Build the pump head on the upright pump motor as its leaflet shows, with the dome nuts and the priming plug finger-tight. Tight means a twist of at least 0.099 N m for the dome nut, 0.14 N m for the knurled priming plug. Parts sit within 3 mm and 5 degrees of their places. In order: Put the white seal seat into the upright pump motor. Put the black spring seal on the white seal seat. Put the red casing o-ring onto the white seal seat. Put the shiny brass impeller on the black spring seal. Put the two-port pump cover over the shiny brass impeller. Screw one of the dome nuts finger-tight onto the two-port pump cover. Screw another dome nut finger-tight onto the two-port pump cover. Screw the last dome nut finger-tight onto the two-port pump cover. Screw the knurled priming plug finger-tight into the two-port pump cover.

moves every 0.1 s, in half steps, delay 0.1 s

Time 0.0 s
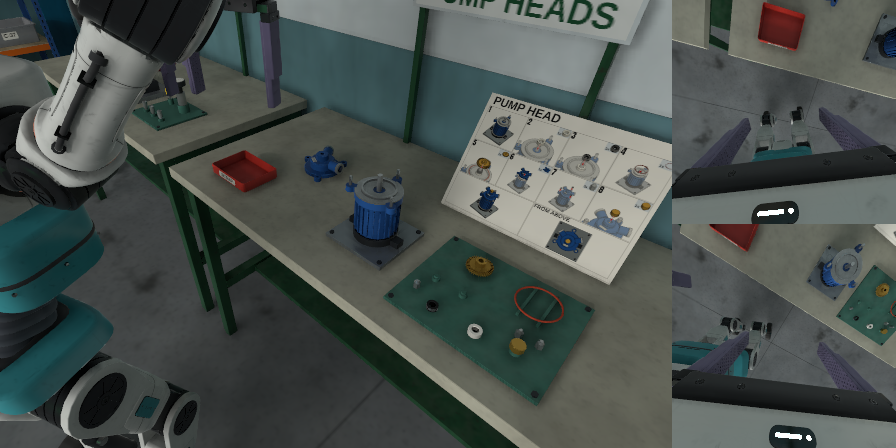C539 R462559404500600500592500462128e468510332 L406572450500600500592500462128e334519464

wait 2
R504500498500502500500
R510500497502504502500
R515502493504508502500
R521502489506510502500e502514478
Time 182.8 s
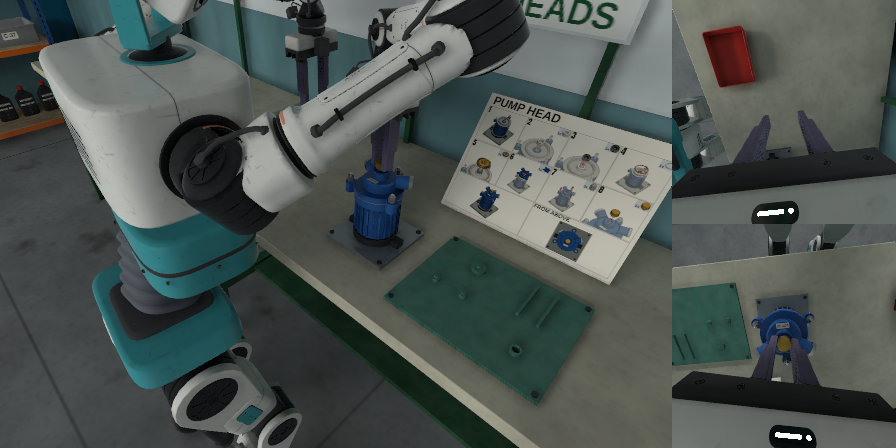C539 R526608435500600500468500595025e536521363 L488603504500600500571500570052e413534512

R498500500500616500500
R498500500500616500500
R498500500500608500510
R498500500500566500500
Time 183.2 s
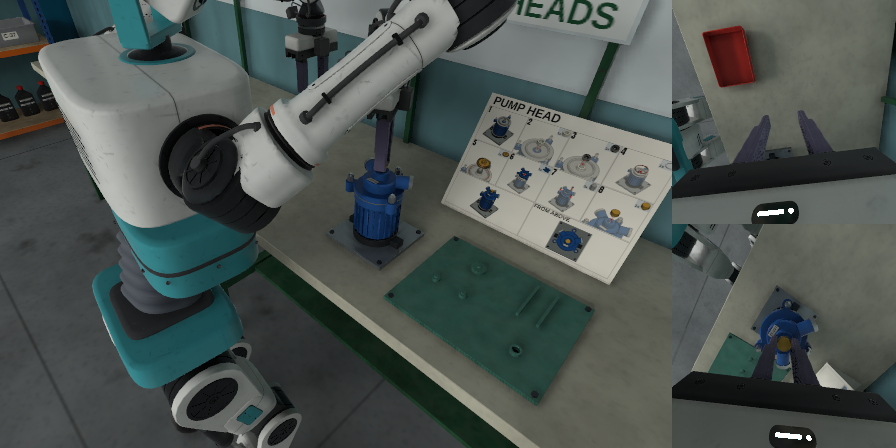C539 R526608435500600500552500586025e531514365 L488603504500600500571500570052e413534512

R498500500500524500500
hold
hold
hold
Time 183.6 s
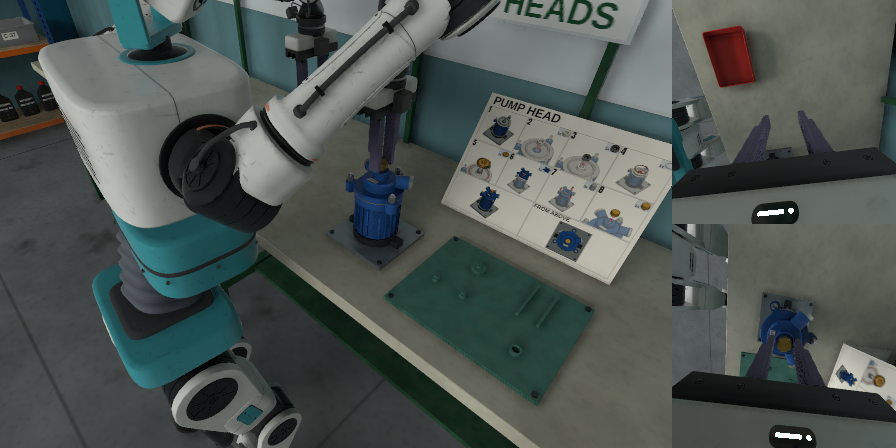C539 R526608435500600500568500573035e530513365 L488603504500600500571500570052e413534512

R502498500500490500500
R502498500500450500500
R500500500500408500500
R500502500500388500500
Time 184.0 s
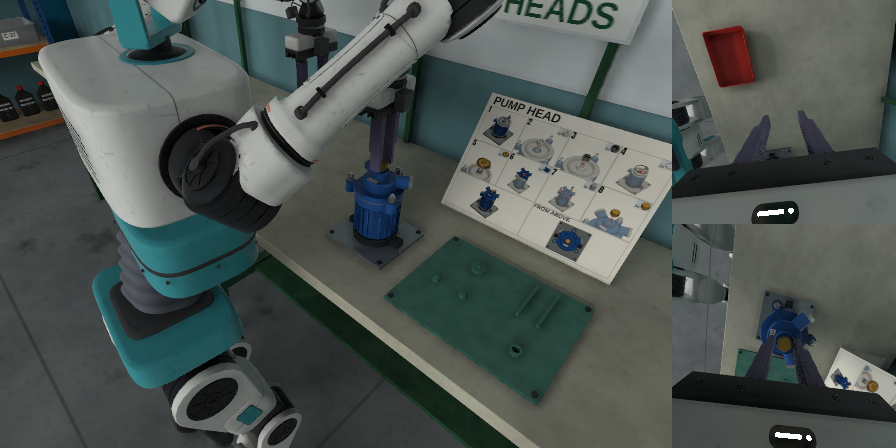C539 R526607435500600500547500588035e533516364 L488603504500600500571500570052e413534512

R500502500500384500500e519526493
R500500500500384500500
R500498500500386500500
R500500500500386500500
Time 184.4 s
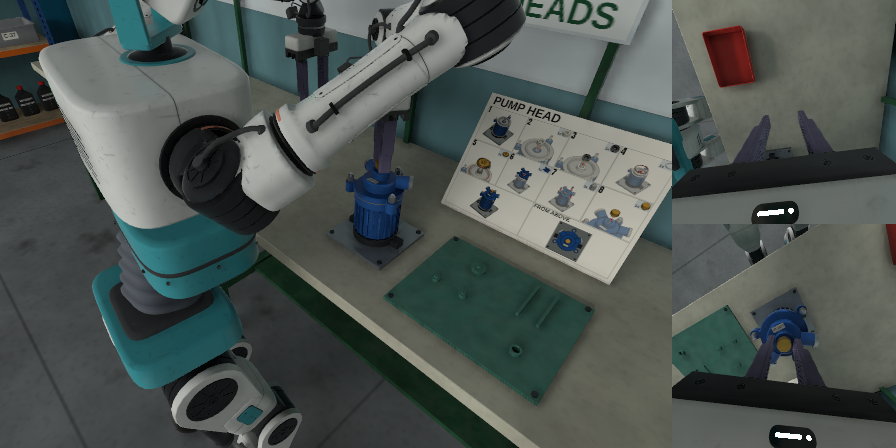C539 R526608435500600500473500596035e536521363 L488603504500600500571500570052e413534512

R500502500500384500500
R500500500500384500500e512522497
R500500500500384500500
R500500502500384500500
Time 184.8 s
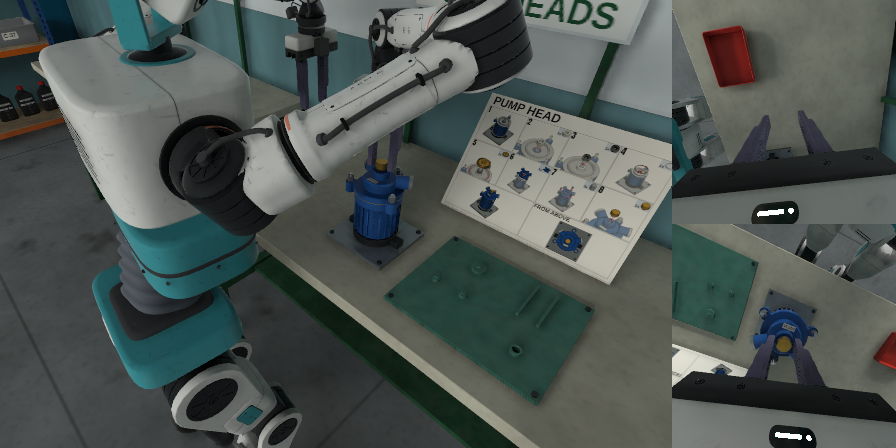C539 R526607435500600500405500531035e540528362 L488603504500600500571500570052e413534512

R500502500500384500500
R500500500500386500500e510518499
R500500500500386500500
R500500500500384500500
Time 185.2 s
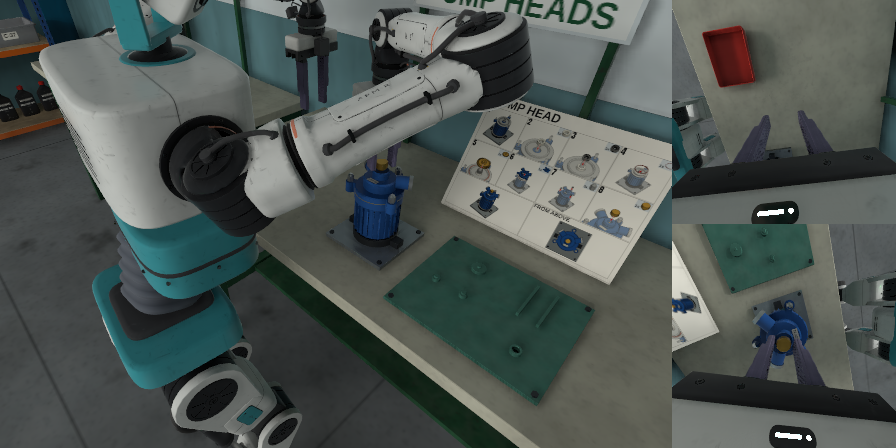C539 R526607435500600500415500448035e543533362 L488602504500600500571500570052e413534512

R500502500500384500500e506518500
R500500500500384500500
R500500500500384500500
R500500500500384500500
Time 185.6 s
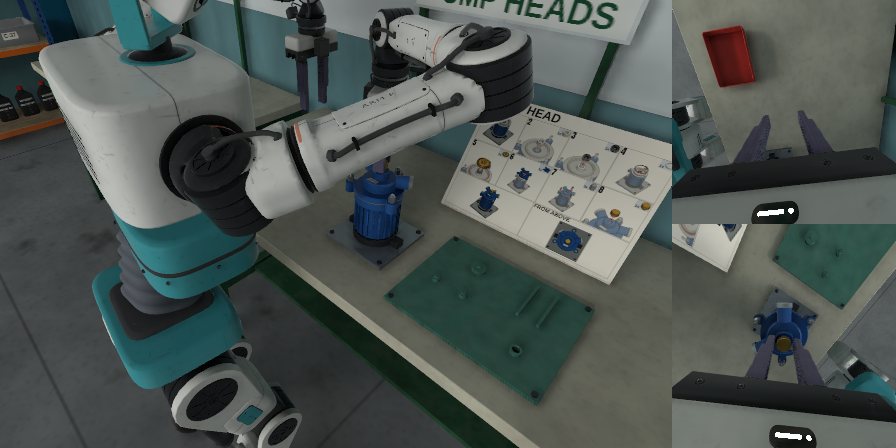C539 R526607435500600500486500401035e544538362 L488603504500600500571500570052e413534512

R500500500500384498500e504514502
R500500500500384498500
R500500500500384500500
R500500500498386500500e504512502
